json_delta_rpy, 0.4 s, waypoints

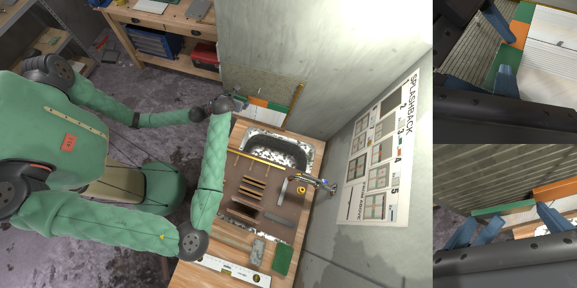R 820 181 225, 40 62 -68, 84 -54 0, 108. L 803 187 210, 97 10 22, 22 2 -98, 0. Base. Camera 735 -379 1053, -5 38 -93, 99 -12 -10

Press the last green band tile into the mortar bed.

{"right": {"position": {"x": -21.4, "y": -36.8, "z": 46.4}}, "left": {"position": {"x": 3.8, "y": 6.6, "z": 1.2}}, "base": {"forward": 0.0, "left": 0.1, "turn_left": 0.0}}
